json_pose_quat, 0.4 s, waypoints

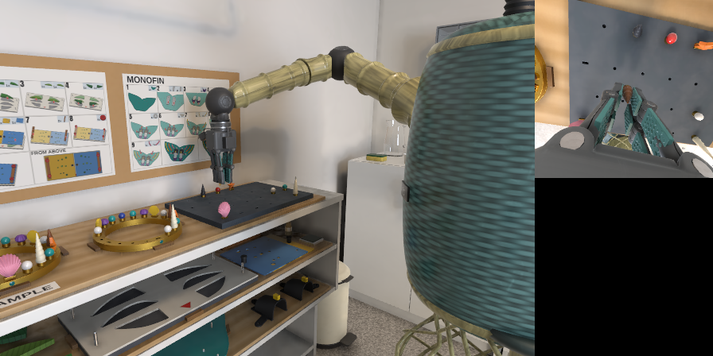R 677 -341 935, 0 0 -100, -61 -79 0, 15. Base. Camera 332 661 1162, 19 -96 -21, -98 -20 0
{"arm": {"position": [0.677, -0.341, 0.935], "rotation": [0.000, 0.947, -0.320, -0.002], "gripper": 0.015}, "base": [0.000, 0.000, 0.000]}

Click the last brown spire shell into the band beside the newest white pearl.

{"arm": {"position": [0.743, -0.212, 0.939], "rotation": [0.000, 0.954, -0.301, 0.002], "gripper": 0.000}}
